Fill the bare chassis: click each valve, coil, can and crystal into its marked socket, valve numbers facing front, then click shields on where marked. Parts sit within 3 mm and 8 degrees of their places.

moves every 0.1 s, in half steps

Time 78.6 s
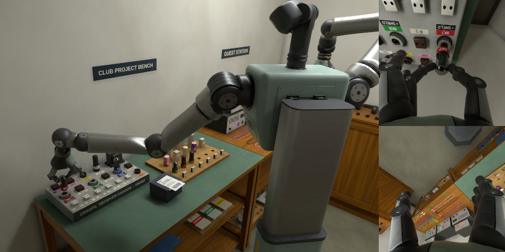C523 R662587593499600499401499486126t500425645i523574647m500574647r477574647e703502530 L370676510478594525434505425022t500521644i523422645m500481646r477423646e473628501

hold
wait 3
L500502497
L499508496497502500500
L501510496
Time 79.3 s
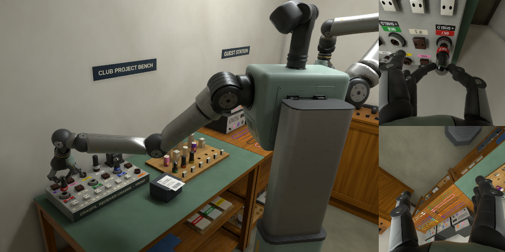C523 R662587593499600499401499486126t500425645i523574647m500574647r477574647e703502530 L370677510478594525433504425022t500521644i523422645m500481646r477423645e472627501

L503508497
L501510499
L501512499
L501510499
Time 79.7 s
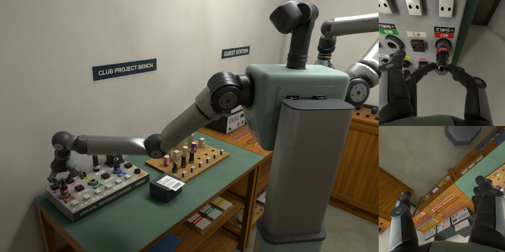C523 R662587593499600499401499486126t500425645i523574647m500574647r477574647e703502530 L370680510478595524433504426022t500521644i523422645m500481646r477423645e472628500

L503508497
hold
L503500500
hold
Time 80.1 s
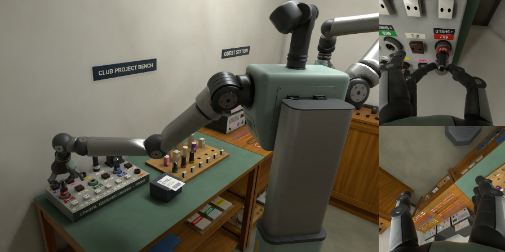C523 R662587593499600499401499486126t500425645i523574647m500574647r477574647e703502530 L370681510478595524433504426022t500521644i523422645m500481646r477423645e472628500

hold
L501510499
L501524499e501500504
L504532499t500481492m500530485
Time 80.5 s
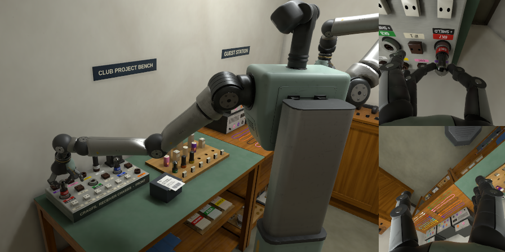C523 R663587593499600499401499486126t500425645i523574647m500574647r477574647e703502530 L370682510477594525433503426022t500521644i523422645m500481645r477423645e472627500

L504538501t500477490m500535481
L503538500t500473487m500540477
L501536501t500471485m500544473
Lt500468482m500548468
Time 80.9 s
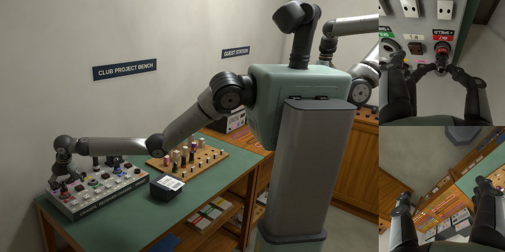C523 R664588593499600499401499486126t500425645i523574647m500574647r477574647e703502530 L370683510476594524433503426021t500519643i523422645m500481644r477423645e472627500

Lt500465480m500551463
L503532503
L503520503
L501508501t500467482m500550466
L501498501t500470485m500546471
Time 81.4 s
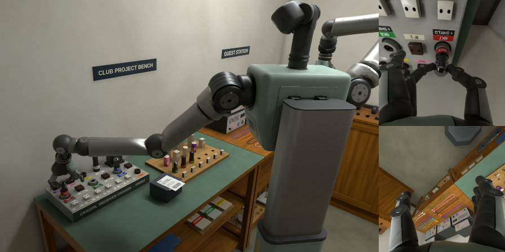C523 R663588593499600499401499485126t500425645i523574647m500574647r477574647e703502530 L370683510478594524433504426021t500519643i523422645m500481644r477423645e472628500

L501492501t500473487m500543475
L501492501t500474488m500540477
Lt500476489m500538479
Lt500477490m500536481
Lt500478491m500534483
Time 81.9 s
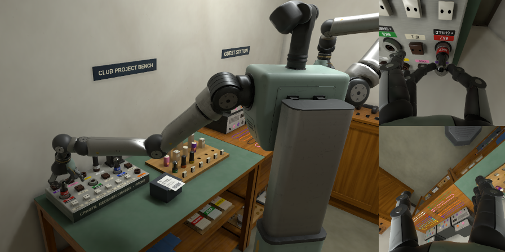C523 R662587593499600499401499486126t500425645i523574647m500574647r477574647e703502530 L370682510479595524433504425022t500521643i523422645m500481645r477423645e473628501

Lt500483494m500526489
L500496500t500494498m500509497
Lt500500499m500500499
L500484500m500499500
L501470501t500500499
L508454503t500500499m500499500
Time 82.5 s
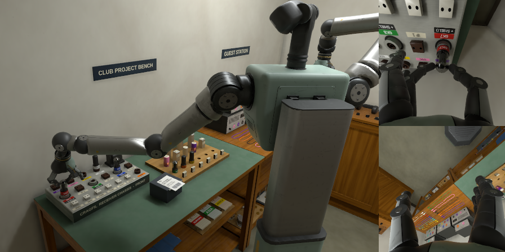C523 R662587593499600499401499486126t500425645i523574647m500574647r477574647e703502530 L370679510478595524433504426027t500523644i523422645m500479646r477423645e472628501

L521448510t500502500m500498500
L548460526t500504501i500492496m500496500r500492496
L572476541i500486492r500486492
L586488553t500503501i500483489m500497501r500486492
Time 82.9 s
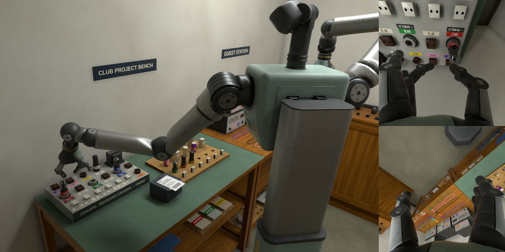C523 R662587593499600499401499486126t500425645i523574647m500574647r477574647e703502530 L379671516478595524433504426031t500525644i523416643m500476646r477417642e480633505

L592496558500500500500t500502501i500487491r500487491
L596500560i500489492r500489493
L597500558m500499500r500491494
L596498557i500495496r500493495
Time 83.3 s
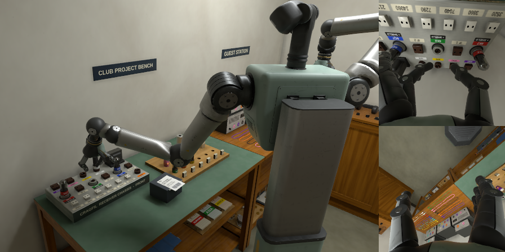C523 R662587593499600499401499486126t500425645i523574647m500574647r477574647e703502530 L399671529478594524433503425035t500527645i523402632m500475646r477401633e498643510

L596500560i500496497r500496497e575530493
L596500560500500500500
L596500560
L593500560r500498498
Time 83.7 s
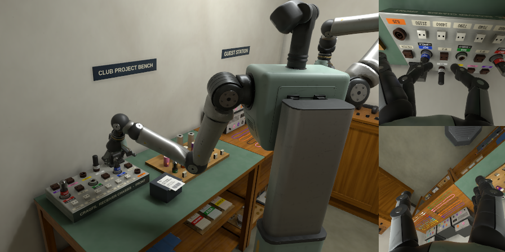C523 R662587593499600499401499486126t500425645i523574647m500574647r477574647e703502530 L420671542477594523434502425036t500527645i523398629m500474646r477399631e514649506

L593500560
L593500557
L593500557
L595500558503500500500
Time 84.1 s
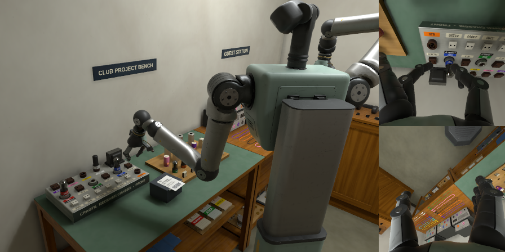C523 R662587593499600499401499486126t500425645i523574647m500574647r477574647e703502530 L441671555477595523434502425036t500527645i523398629m500474646r477399631e524652499

L593500560
L592498558500500500500
L593498560500500500500
L592500558
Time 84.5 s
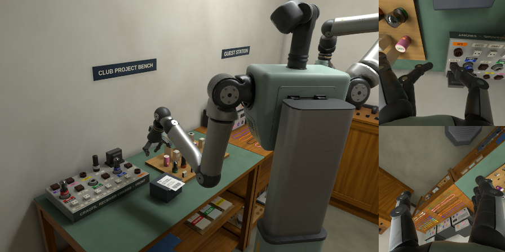C523 R663587593499600499401499486126t500425645i523574647m500574647r477574647e703502530 L461670569476594523434502425036t500527645i523398629m500474646r477399631e523653489

L593500560e462496484
L593500560
L592500558
L592498558
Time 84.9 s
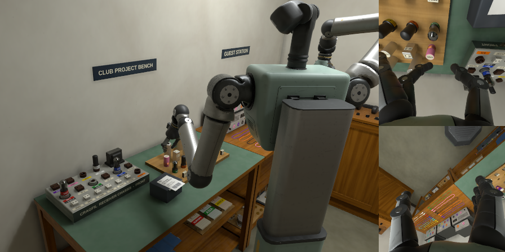C523 R662587593499600499401499486126t500425645i523574647m500574647r477574647e703502530 L482671582476594523434502425036t500527645i523398629m500474646r477399631e514651487

L592498558500498500500
L593498560
L593498560
L592500561
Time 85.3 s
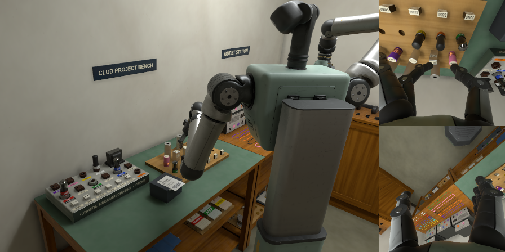C523 R662587593499600499401499486126t500425645i523574647m500574647r477574647e703502530 L503671595475594522435501424036t500527645i523398629m500474646r477399631e508649498

L592504558
L593506560501500499500
L592510558
L590518557
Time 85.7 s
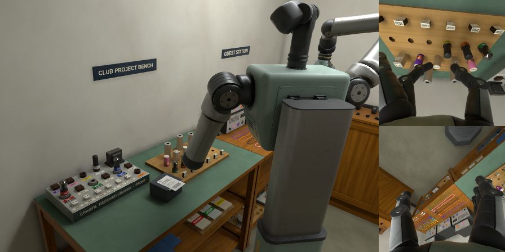C523 R663587593499600499401499486126t500425645i523574647m500574647r477574647e703502530 L523672609475594523435501424036t500527645i523398629m500474646r477399631e510646514

L589526555
L588538554
L576548548
L561558538
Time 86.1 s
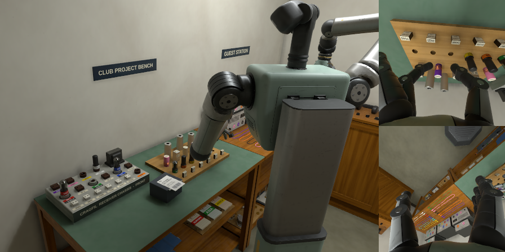C523 R663587593499600499401499486126t500425645i523574647m500574647r477574647e703502529 L542681621474594522435500424036t500527645i523398629m500474646r477399631e519643527

L541564524
L520556511
L506544503
L500530497
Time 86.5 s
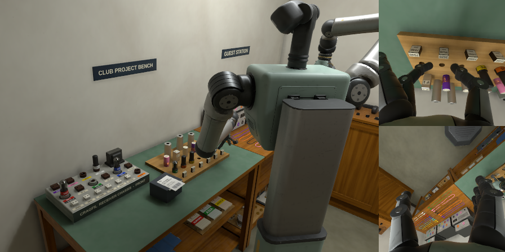C523 R663587593499600499401499486126t500425645i523574647m500574647r477574647e703502529 L548693625475594523435501424036t500527645i523398629m500474646r477399631e523642530

L499518496
L499506499
hold
hold
